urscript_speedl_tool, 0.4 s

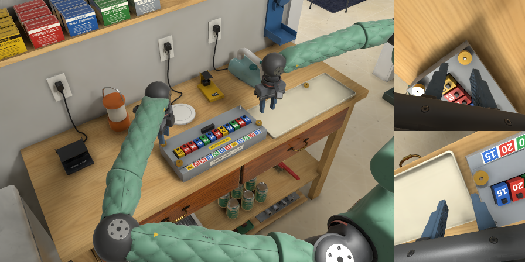R 252 949 1040, 0 100 0, -92 0 -40, 38. L -155 952 894, -1 100 0, 30 0 95, 36. Base. Camera 1066, -2 72 70, 100 3 0

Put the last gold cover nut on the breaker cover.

speedl(in_tool([-0.071, -0.175, 0.001, -0.01, 0.01, -1.78]), a=5) # right
rq_move(167) # right
speedl(in_tool([-0.029, -0.029, 0.002, 0.00, 0.00, -1.68]), a=5) # left
rq_move(171) # left
set_base([0.000, 0.000, 0.000])
